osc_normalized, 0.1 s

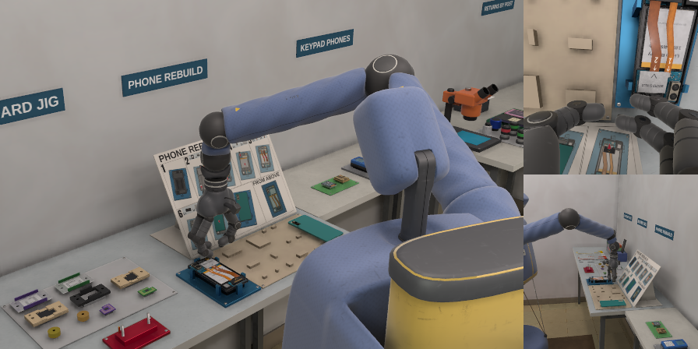R 807 80 38, -1 1 -100, -36 93 1, 24, tips 0 -19 159, 15 37 168, -15 17 160. Base. Camera -699 554 935, 85 -34 -40, -37 -93 1

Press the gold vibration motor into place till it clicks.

[-0.016, 0.039, -0.005, 0.000, 0.000, 0.000, 1.00, 0.000, 0.000, 0.000, 0.000, 0.000, 0.000, 0.000, 0.000, 0.000, 0.000, 0.000, 0.000]
